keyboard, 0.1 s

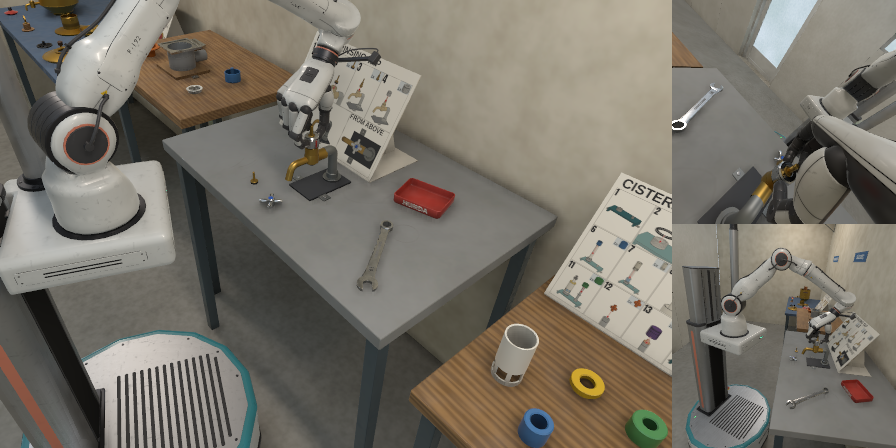R -42 597 1066, -2 100 -2, -56 -3 -83, 16, tips 24 37 154, 25 89 156, 9 61 100, -14 57 89, -30 57 80. Base. Camera 1570, 2 62 78, 100 -4 0

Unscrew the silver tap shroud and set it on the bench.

> s1 q11 x15 middle 0 0 -1 ring 0 1 -1 little 0 0 -1
